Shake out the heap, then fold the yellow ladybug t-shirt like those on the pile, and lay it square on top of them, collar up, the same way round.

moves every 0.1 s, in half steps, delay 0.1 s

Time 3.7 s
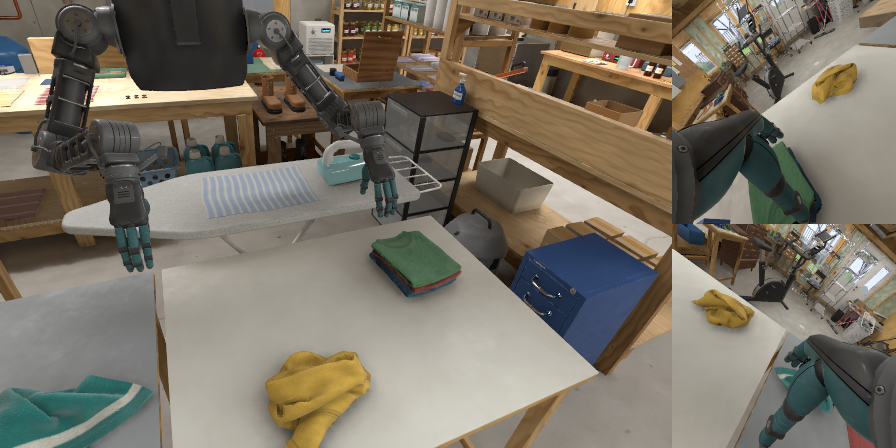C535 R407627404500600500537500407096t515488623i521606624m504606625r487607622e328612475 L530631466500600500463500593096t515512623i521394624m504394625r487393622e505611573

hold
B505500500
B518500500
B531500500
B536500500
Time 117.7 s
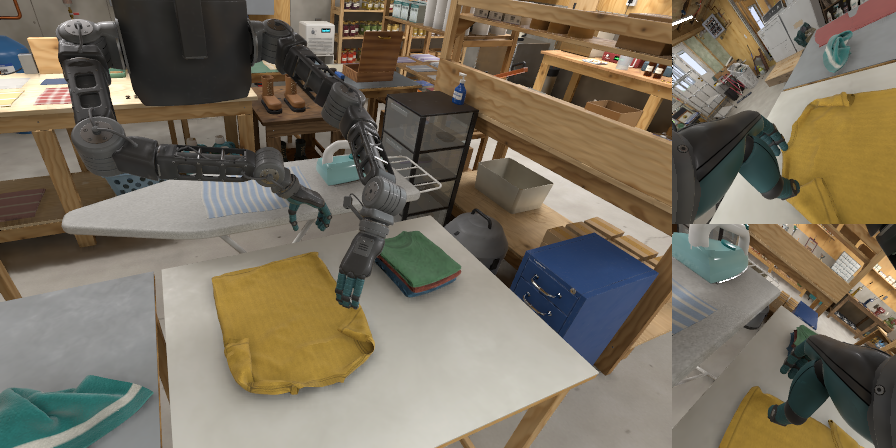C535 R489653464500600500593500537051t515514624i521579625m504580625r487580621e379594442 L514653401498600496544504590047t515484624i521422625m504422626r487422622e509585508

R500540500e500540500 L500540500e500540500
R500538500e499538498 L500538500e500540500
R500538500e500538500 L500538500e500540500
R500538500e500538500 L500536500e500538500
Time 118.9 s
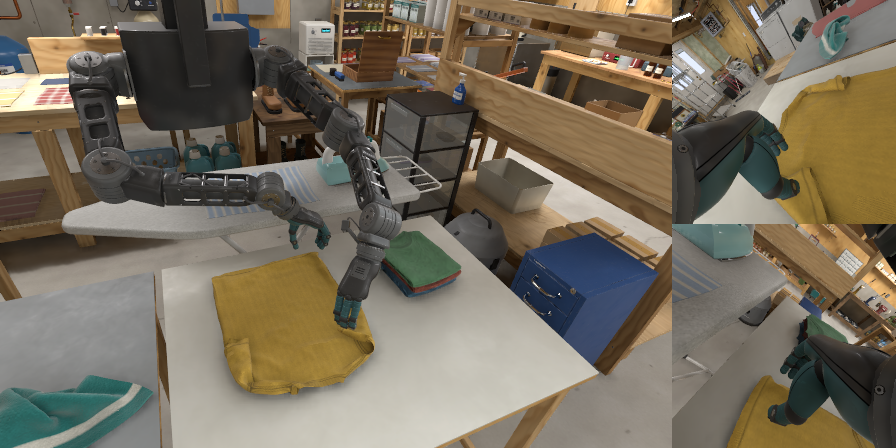C535 R489667464500600500593500537051t515514624i521579625m504580625r487580621e379608442 L514667401498600496544504590047t515484624i521422625m504422626r487422622e510599508

R505508502499500503500 L502508499502500499500
R509512505498498505500m500495500r500495500 L503512501i500505500m500505500r500505500
R511516506496498506500t500504500i500496500m500495500r500495500 L503514501502500499500t500495499i500503499m500502499
R516520506497500508500t500504500i500498500m500499500 L503518501t501487497i500508499m500504499
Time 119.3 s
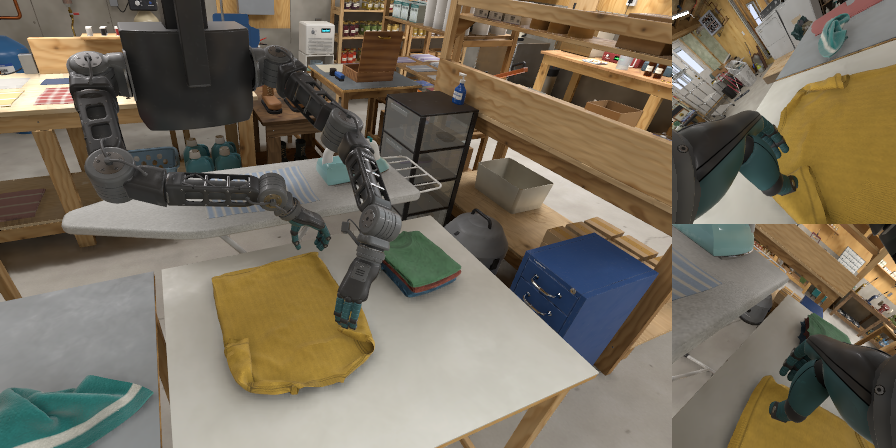C535 R490668465498600499593502538040t515519624i521575625m504575625r487575622e382608444 L514668401499600497544503590035t515478624i521428625m504428626r487427622e509600507

R516522506497500508500t501516497i500491499m500496499r500498500 L503520501502500499500t500501500i500501500m500501500
R517522508497500508500t500505500i500497500m500498500 L503522501
R517522508497500508500t501516496i500490498m500493499 L503522501504500498500
R517520508497500508500t499492502i500504501m500501501 L501520502m500499500
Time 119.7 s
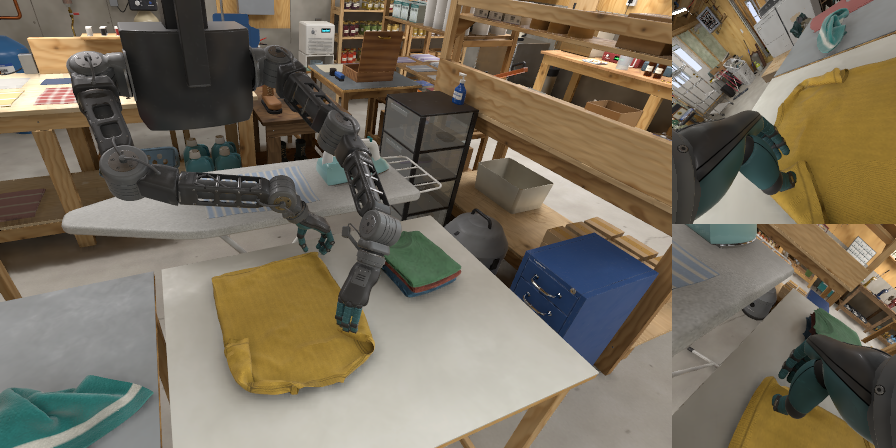C535 R493673466492600497592509537025t516529623i521568625m504571625r487572621e388608448 L515672401499600498544502590032t515476624i521430625m504430625r487428622e505601505

R513518505496500506500 L503516501
R511514504498500505500i500506501 L503514501
R506510504m500501500 L502510499502500499500
R503506501499500503500 L500506500
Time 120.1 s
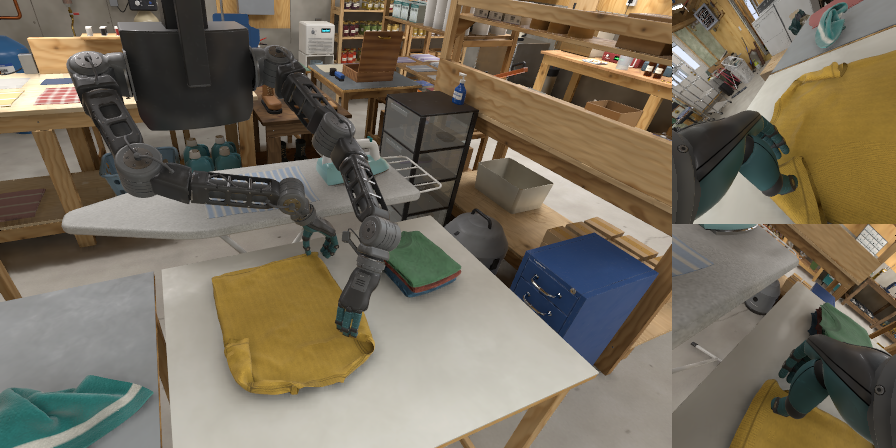C535 R495676468487599495592513537034t515523625i521571625m504572626r487572621e393608451 L516676401500600500544500590034t515478624i521429625m504429625r487428622e502602503

R500502500
hold
hold
R499502498 L500502500
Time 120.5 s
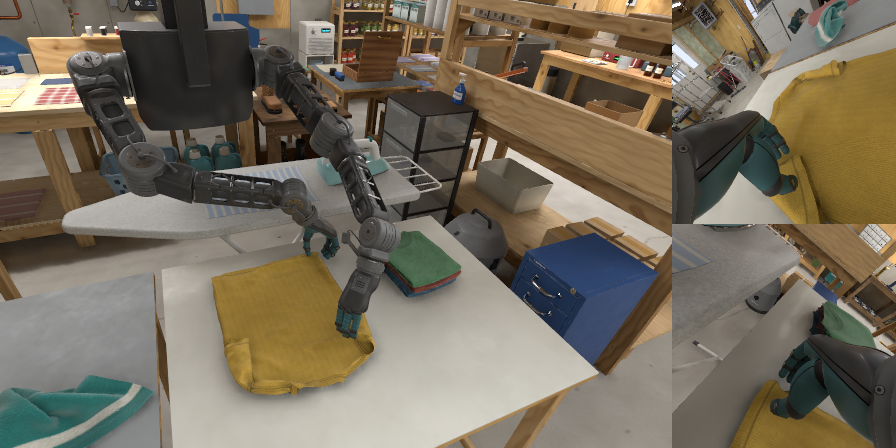C535 R495677468487599495592514537034t515522625i521571625m504572625r487572621e393608451 L516676401500600500544500590034t515478624i521429625m504429625r487428622e502602503

R500506500 L499504498
R500508500 L498508496
R500510500499500498500 L498510496
R500510500 L498510496
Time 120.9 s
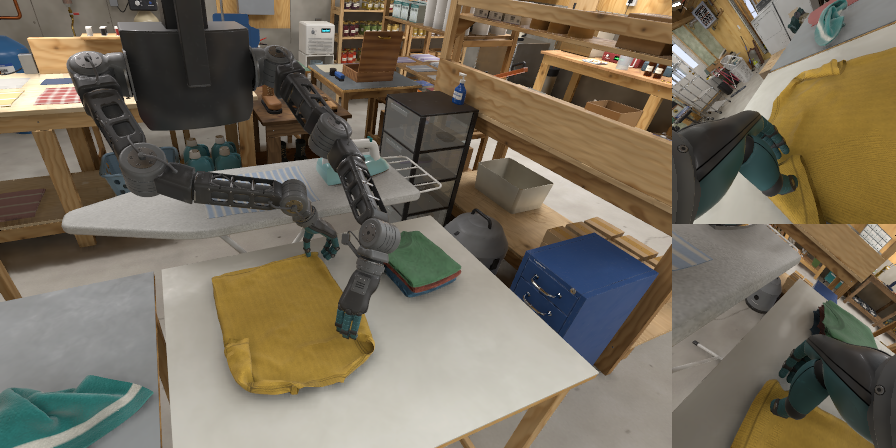C535 R495678468487599495592514537034t515522625i521571625m504572625r487572621e393609452 L515677401500600500544500590034t515478624i521429625m504429625r487428622e499601500

R500510500 L498510496
R500508500 L498508496499500498500
R500506500 L499506498
R500504500 L500504500
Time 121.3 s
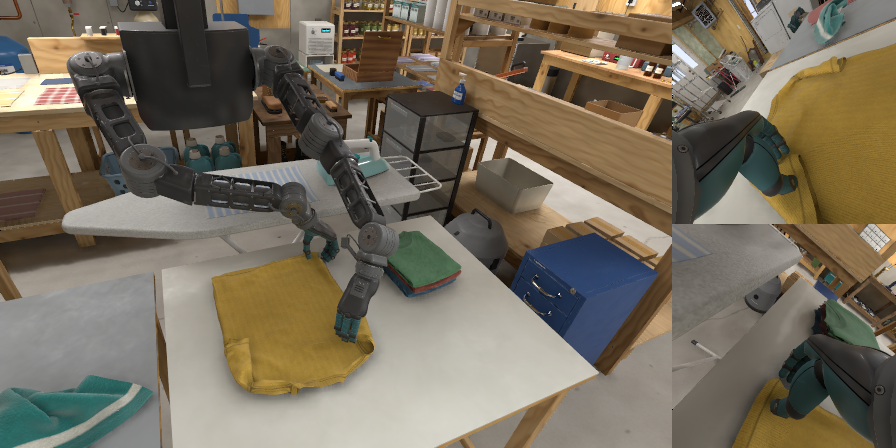C535 R495680468487599494592514537034t515522625i521571625m504572625r487572621e393609452 L515679400500600500544500590034t515478624i521429625m504429625r487428622e495601497

hold
hold
hold
hold
Rt500507500i500496501m500495500r500495500 Lt500495500i500504500m500505500r500505500
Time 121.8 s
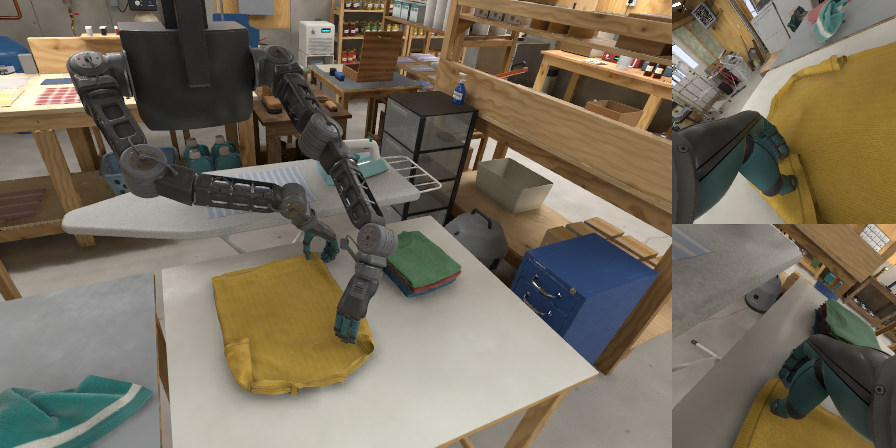C535 R495680468488599494592514537034t515522625i521571625m504572625r487572621e393609452 L515679400501600500544500590034t515478624i521429625m504429625r487428622e494601497

hold
Rt500507500i500495500m500495500r500495500 Lt500495500i500505500m500505500r500505500
Rt500506500i500493500m500495500r500495500 Lt500496500i500505500m500505500r500505500
Rt500505500i500493500m500495500r500495500 Lt500496500i500505500m500505500r500505500
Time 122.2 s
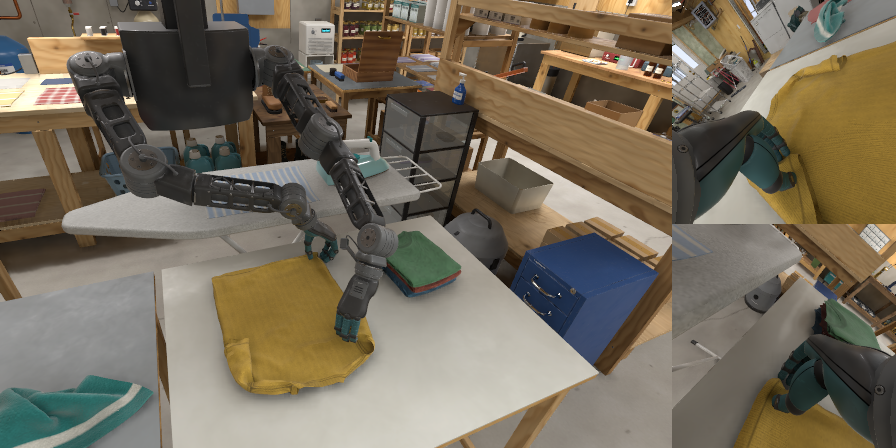C535 R495680468488599494592514537022t515529625i521567626m504566625r487567622e393609452 L515679400501600500544500590024t515473624i521434625m504434625r487433622e494601497

R500502500t500505500i500494500m500495500r500495500 Lt500496500i500505500m500505500r500505500
Rt500506500i500493500m500494500r500495500 Lt500496500i500505500m500505500r500505500
R500502500t500506500i500493500m500495500r500495500 Lt500496500i500505500m500505500r500505500e491496493
Rt500506500i500493500m500494500r500495500 Lt500496500i500505500m500505500r500505500
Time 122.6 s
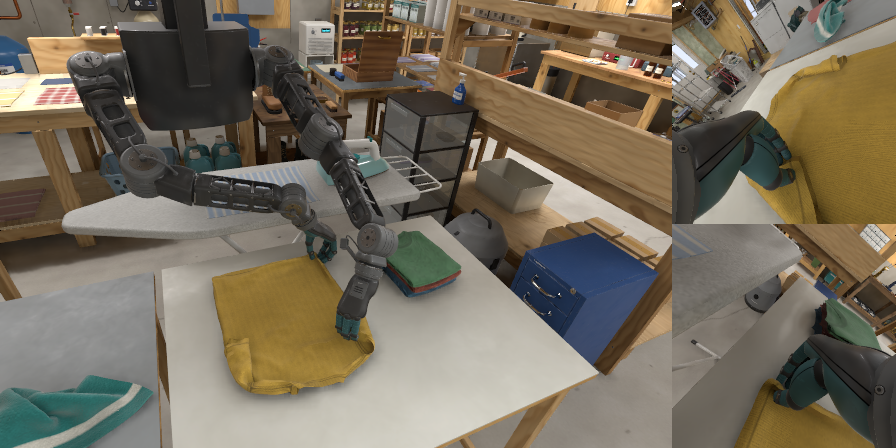C535 R496680468488599494592514537006t515536625i521557626m504559626r487560622e393610453 L515679400501600500544500590011t515467624i521441625m504441625r487441622e494601497

Rt500506499i500492499m500494499r500495500 Lt500496500i500505500m500505500r500505500
R498502501t500508499i500492498m500494499r500495500 Lt500496500i500505500m500505500r500505500
R500502500501500502500t500508499m500494499r500495500 Lt500495500i500505500m500505500r500506500e493498494
R500502500t500503499i500495499m500494500r500495500 L501502502501500502500t500495500i500506500m500505500r500506500
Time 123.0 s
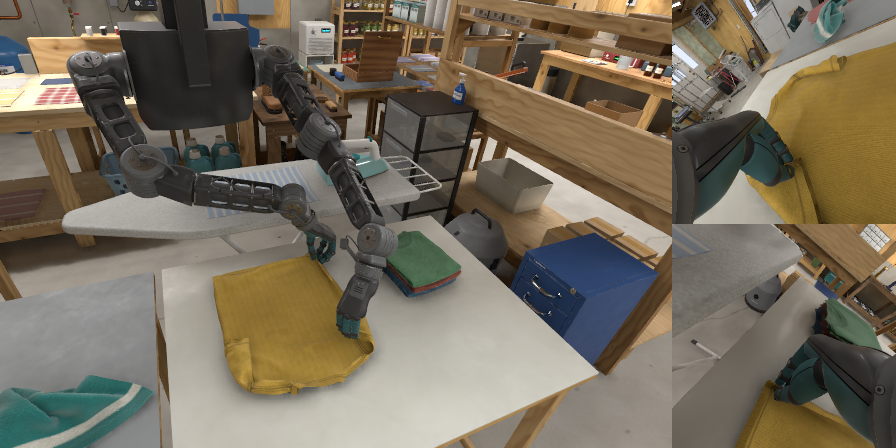C535 R495680468487599495592514537000t515538626i521553626m504554626r487553622e393610453 L515679400501600500544500590001t515463624i521447626m504447626r487447622e493600496

Ri500497499m500494499r500495500 Lt500495500i500506499m500505500r500506500
Rt500507498m500498499r500495500 Lt500494500i500506498m500505500e495496498
Rt502523492i499489496m501496497 L500500500500500500500i500504499m500502499
R498502501t504537483i498481491m501492494 Lt501481493i499512495m501505497
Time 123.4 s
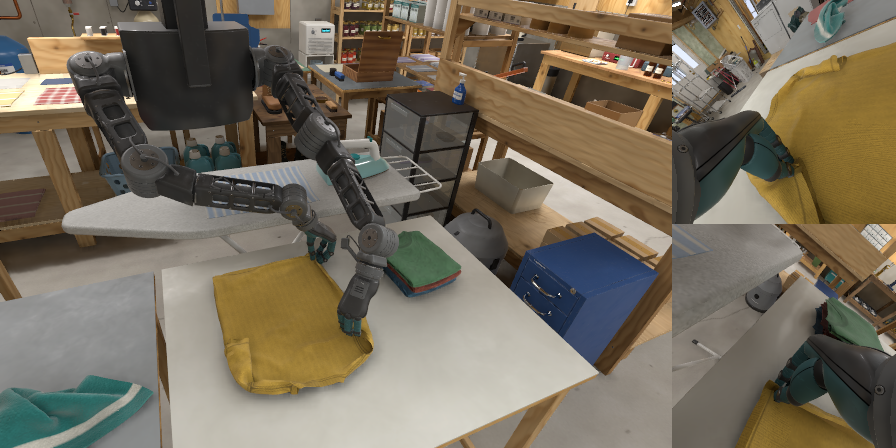C535 R495680468487599495592514537000t515537626i522552626m504551626r487548622e393610453 L515679400500600500544500590000t515462626i521449626m504451626r487453622e492600496

Rt506545475i497475487m501487493 L500500500t504466484i497521491m501510494
L500500500t505457475i496527486m501513492
R497498499501502497500m502489494 L501494497500498500500e519508514
R496496500502502495500 L501490497i496526486m502512493e538516532
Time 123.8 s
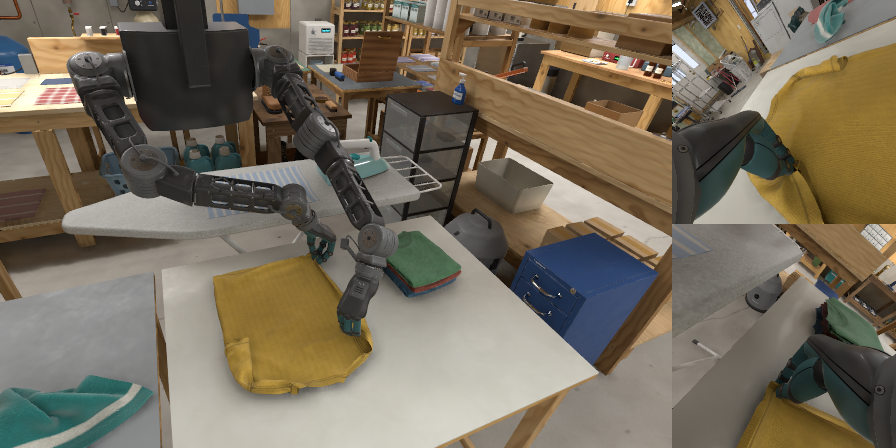C535 R495680468487599495592514537000t514542625i521552626m502549624r487547622e393610453 L515679400500600500544500590000t515459625i522450626m504453625r487453622e492600495

R490490498502500495500i497474487 L497484499500498500500e546518535
R488486498503500492500 L495480498500496500500
R485482496504500489500 L493472494498494501500i496527486
R482482495504500489500 L493472494498494501500
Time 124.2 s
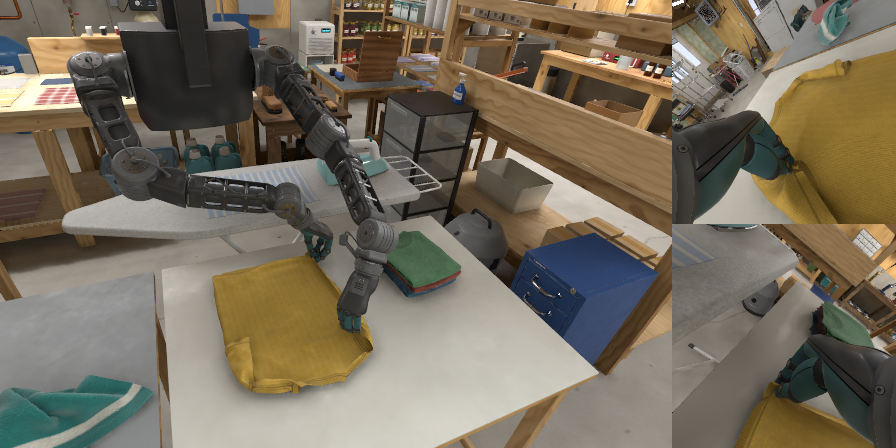C535 R493678467493600497593508537000t515542625i522552626m505550625r487547622e388611449 L514675399500600500541500591000t514458625i522449626m503453625r487453622e501603503

R483480496505500491500 L494472496500494500500
R487482499505500491500 L496476495
R490486498503500492500 L497480497500496500500
R492492497502500495500 L497488499
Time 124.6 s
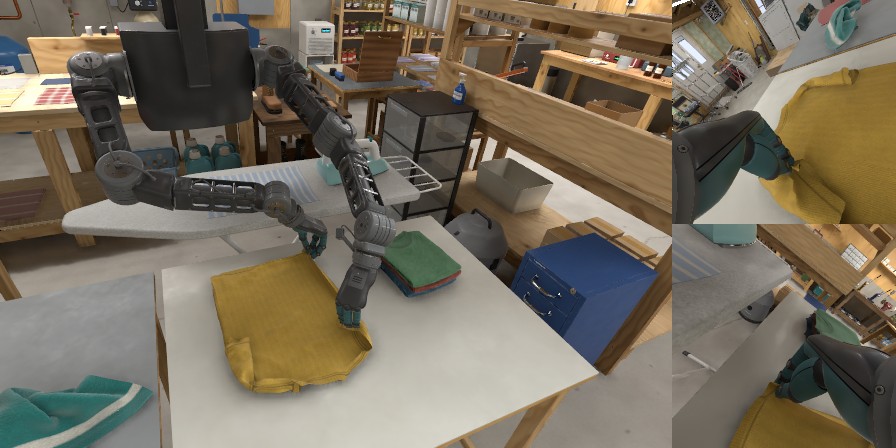C535 R490674466499600500593501537000t515542625i522552626m505550625r487547622e381611445 L513670398500600500538500593000t514458624i522450625m503453625r487453622e505602505

L498494501
hold
hold
hold
hold
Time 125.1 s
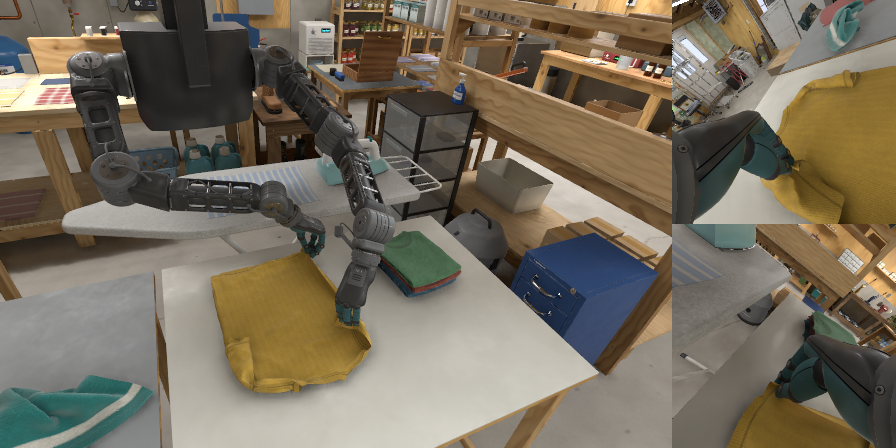C535 R490674466500600500593500537000t515542625i522552626m505550625r487547622e380611445 L513669399500600500537500593000t514458624i522450625m503453625r487453622e506602506

R496498500501500497500 L497496497
R493496499 L491492495498498501500
R489496494502500495500 L485486491496496502500
R486496493504500494500 L483484490496494502500
R482496495503500492500 L477480488496492502500
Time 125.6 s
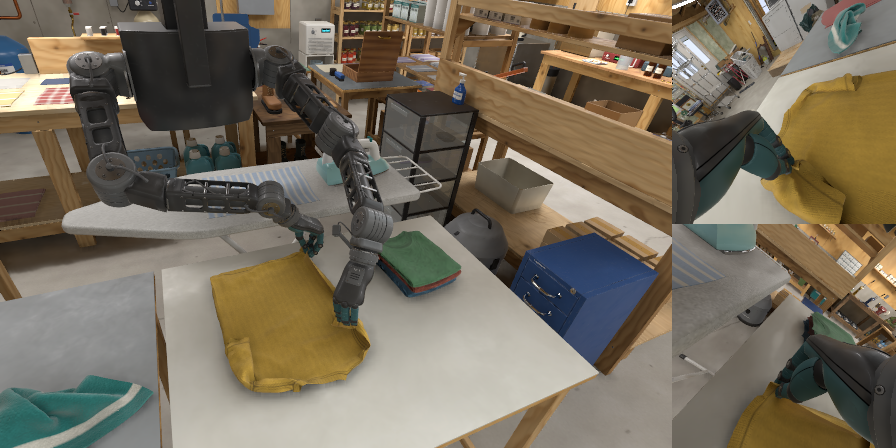C535 R489673466502600501593498537000t515542625i522552626m505550625r487547622e378612444 L511667398500600499536501593000t514458624i522450625m503453625r487453622e506602506

R480496494503500492500 L472480486496492502500
R480498494505500491500 L472484486494492502500
R481498491505498491500 L472486486494492502500
R481498491504498489500 L473490488494492502500
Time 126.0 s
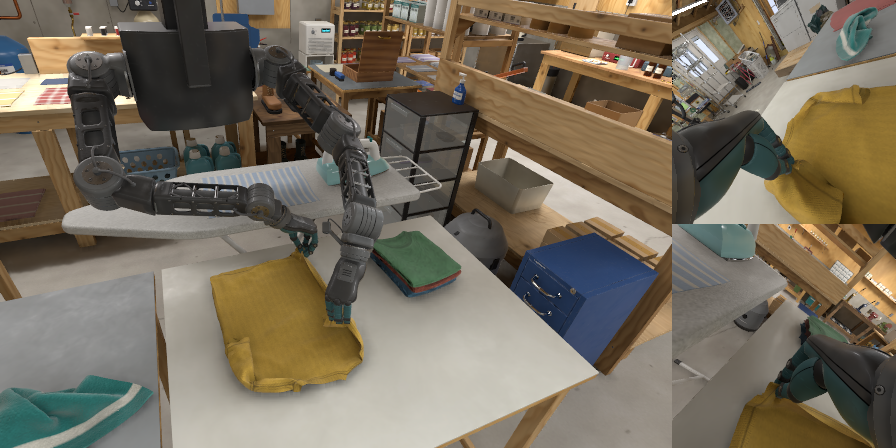C535 R485672464509600504593490537000t515542625i522551626m505550625r487547622e370614442 L506663394498600495530505595000t514458624i522450625m503453625r487453622e508602507

R482498495504500489500 L472492486494492502500
R482502493503500492500 L472496486496492502500
R482500495503500492500 L469498485496492502500
R484500494505500491500 L471500484496490502500
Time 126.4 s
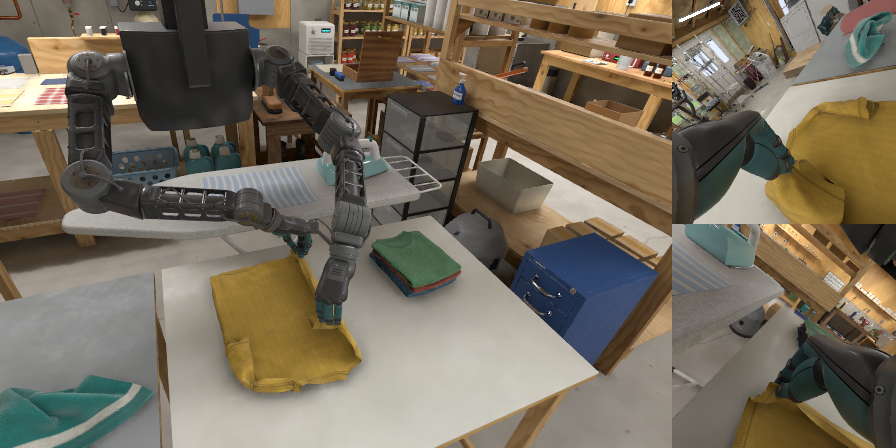C535 R481672463515599506591483537000t515542625i522551626m505550625r487547622e364616441 L500662392497600492525508597000t514457624i522450625m503453625r487453622e507603507

R484502494505500491500 L470506487496490502500
R484506494503500492500 L470510487496492500500
R484506494503500492500 L470510487496492500500
R484506494503500492500 L471512484496492502500
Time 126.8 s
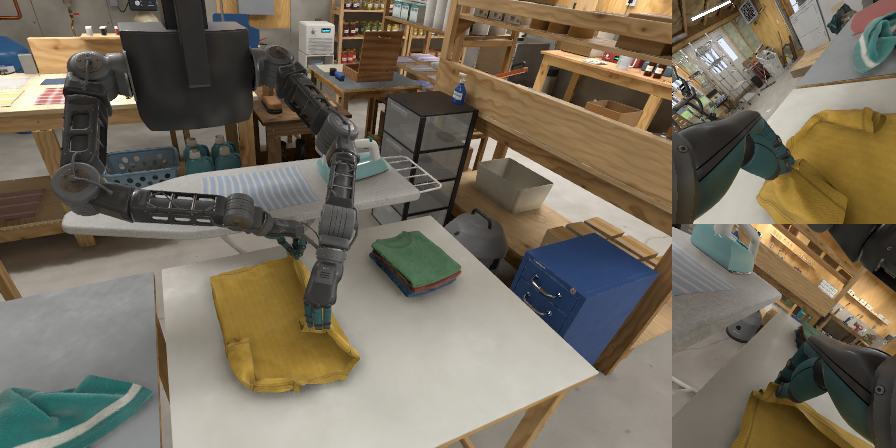C535 R478672461521597509590477536000t515542625i522551626m505550625r487547622e358618441 L494663388498599489518511598000t514457624i522450625m503453625r487453622e505604506

R484506494503500492500 L472516486498492501500
R488508497503500492500 L473518488497492499500
R489508496504500494500 L477516488497492499500
R493506499502500495500 L483514492498494501500
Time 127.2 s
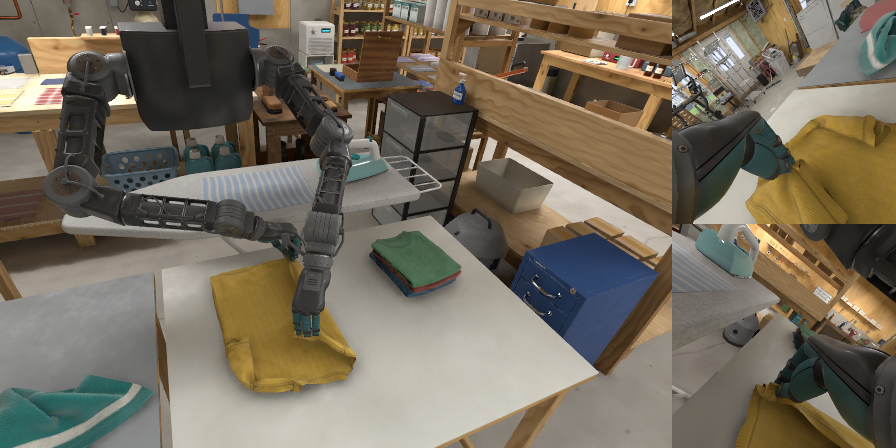C535 R475674460527596511589471536000t514542625i522551626m505550625r487547622e354620442 L488666385498599487513513598000t514457624i522450625m503453625r487453622e501605504

R495502498 L489510494498496501500
R497502499501500497500
L497502499
hold
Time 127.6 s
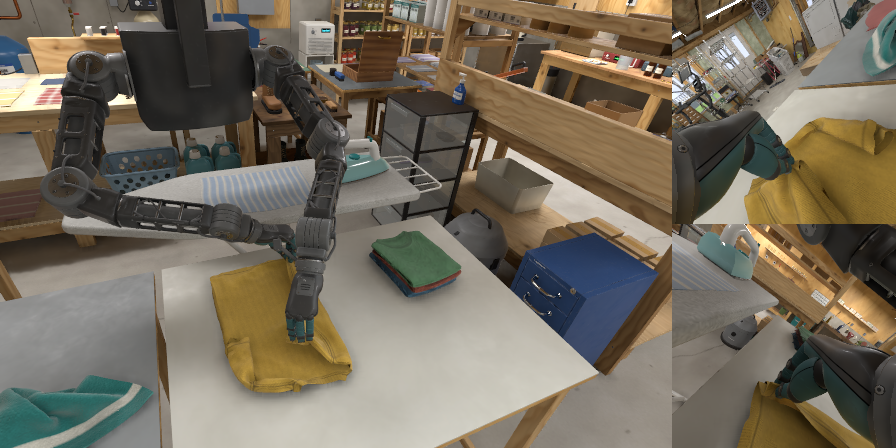C535 R475674460529595512588469536000t514542625i522551626m505550625r487547622e352621442 L486668384498599486510514598000t514457624i522450625m503453625r487453622e500606503

hold
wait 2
R498500501 L500504500
R497502499 L497506499
R495504498501500497500 L495510498500498500500
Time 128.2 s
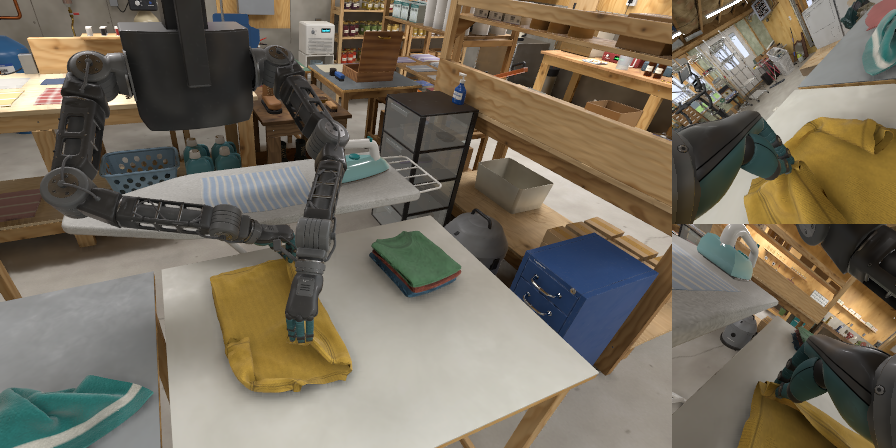C535 R474674460529595512588469535000t514542625i522551626m505550625r487547622e352621443 L486669384498599486510514598000t514457624i522450626m503453625r487453622e499606503

R492506497 L494514496
R489506496501500497500 L492520497497498499500
R489506496500500496500 L492520497497498499500
R488506497502500495500 L490520498497496499500
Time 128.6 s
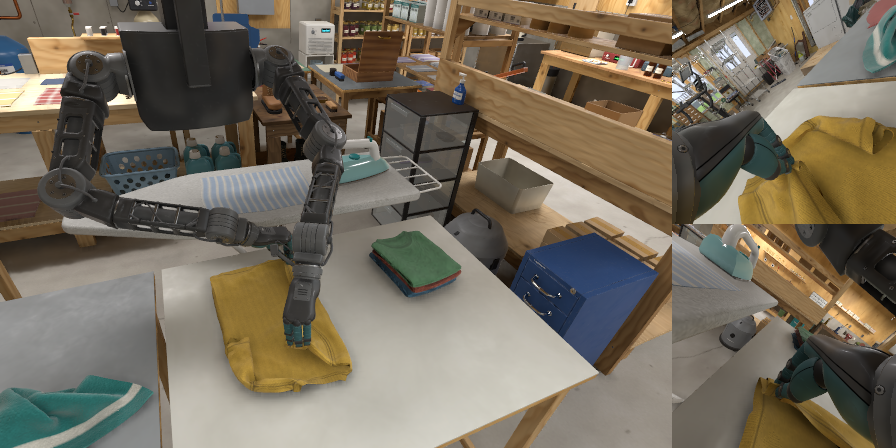C535 R473676459531594512587466535000t514542625i522551626m505550625r487547622e350622443 L484672384498599485509515598000t514457624i522450626m503453625r487453622e497608502

R488508497 L491520495
R489508496503500497500 L492520497497498499500
R494506496 L494516496498498501500
R495504498501500497500 L495512498498498501500
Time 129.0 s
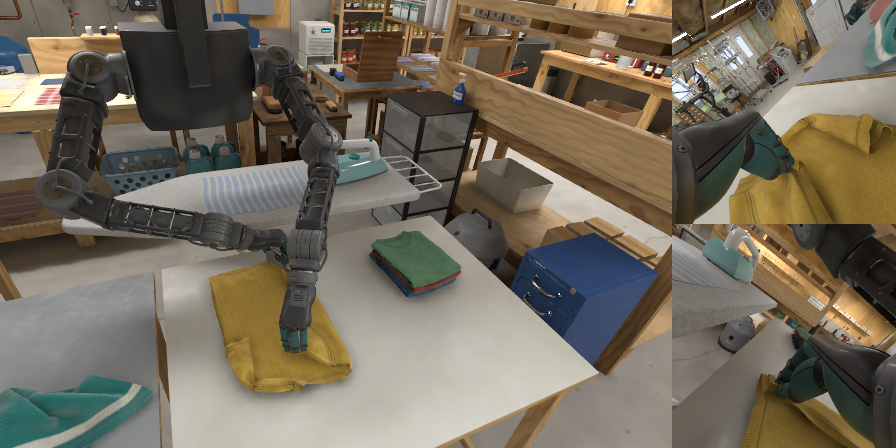C535 R471677458533593514587464535000t514542625i522551626m505550625r487547622e348623444 L483675383499599484508516598000t514457624i522450626m503453625r487453622e495609502

R496502500 L495508498
R497502499499500498500e497496497
L500502500
hold
